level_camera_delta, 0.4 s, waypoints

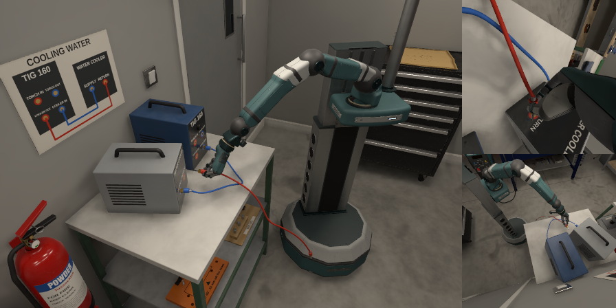R -127 773 941, -72 61 33, -6 41 -91, 3, tips 20 34 124, 16 60 125, 7 45 63. Base. Camera 1725, -2 59 81, 100 3 0

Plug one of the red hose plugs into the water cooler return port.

R486522493502497501497t500535482i507464480m500500500 B500500500
